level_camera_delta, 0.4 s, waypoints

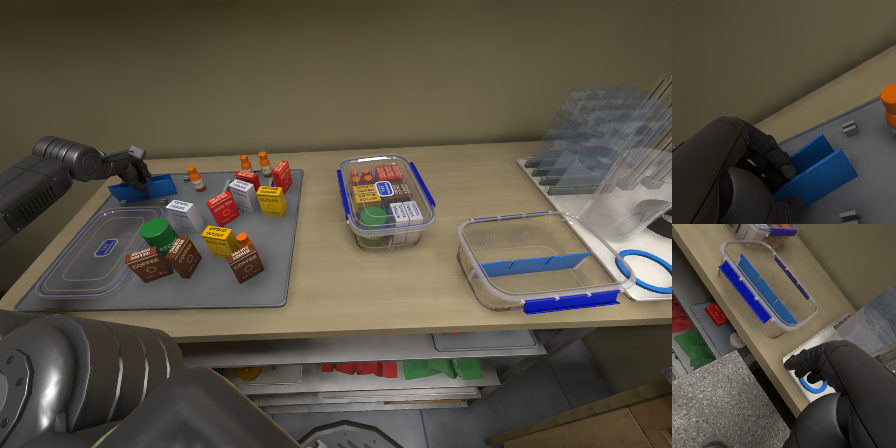R 570 320 57, 0 100 0, -44 0 90, 96, tips 15 -12 123, 21 106 124, 4 106 125, -13 107 122, -28 104 102. L -521 435 575, -5 98 20, 25 21 -95, 16, tips 15 -31 124, 22 -62 125, 4 -63 125, -13 -63 121, -28 -65 110. Base. Head 34 43. Camera 1342, -3 73 69, 100 4 0

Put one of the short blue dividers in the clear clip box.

R500500500500500500500t500500500i500500500 L500505500500500500501t500501500i500500500m500500500r500500500l500500500 B500500500
